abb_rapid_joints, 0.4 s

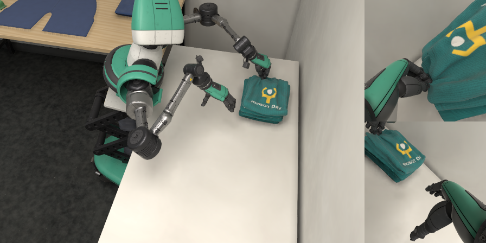R joints 116 83 -64 141 86 -91 57, 419 -233 171, 0 0 -100, 100 0 0, 96, tips 15 -12 123, 21 106 124, 4 106 125, -12 107 122, -28 101 104. L joints 110 30 -84 97 53 -86 64, 632 63 79, 6 13 -99, -100 1 -5, 0, tips 16 -51 123, 24 -58 127, 6 -46 124, -13 -47 122, -28 -49 110. Torso joints 118. Base. Camera 350 -1288 1268, -5 65 -75, 100 7 0
T_ROB_R: MoveAbsJ [116.4,82.5,-64.2,140.6,86.2,-91.4,57.2], vmax, fine, tool0;
T_ROB_R: g_MoveTo 96.0;
T_ROB_R: Set_thumb [14.9,-12.1,123.0];
T_ROB_R: Set_index [21.1,105.9,124.2];
T_ROB_R: Set_middle [3.9,106.3,125.3];
T_ROB_R: Set_ring [-12.4,106.7,121.9];
T_ROB_R: Set_little [-27.5,101.3,103.9];
T_ROB_L: MoveAbsJ [109.7,30.2,-84.3,96.8,53.4,-85.6,63.5], vmax, fine, tool0;
T_ROB_L: g_MoveTo 0.0;
T_ROB_L: Set_thumb [16.1,-50.7,123.3];
T_ROB_L: Set_index [24.3,-57.5,126.6];
T_ROB_L: Set_middle [5.8,-45.7,124.3];
T_ROB_L: Set_ring [-12.8,-47.3,121.8];
T_ROB_L: Set_little [-27.9,-48.7,109.6];
Set_torso [117.8];
Set_base [0.0,0.0,0.0];

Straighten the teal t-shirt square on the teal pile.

T_ROB_R: MoveAbsJ [116.4,82.4,-64.2,140.6,86.2,-91.5,57.2], vmax, fine, tool0;
T_ROB_R: Set_thumb [14.9,-12.2,123.3];
T_ROB_R: Set_index [20.6,105.8,124.6];
T_ROB_R: Set_middle [3.9,106.5,125.3];
T_ROB_R: Set_ring [-12.4,106.8,121.8];
T_ROB_R: Set_little [-28.2,104.3,102.0];
T_ROB_L: MoveAbsJ [109.8,30.5,-84.2,97.3,53.2,-85.6,63.5], vmax, fine, tool0;
T_ROB_L: Set_thumb [19.1,-78.7,108.1];
T_ROB_L: Set_index [19.5,-37.4,118.2];
T_ROB_L: Set_middle [5.2,-38.5,119.8];
T_ROB_L: Set_ring [-12.8,-47.2,121.8];
T_ROB_L: Set_little [-27.8,-48.6,109.6];
Set_base [0.1,0.1,0.0];
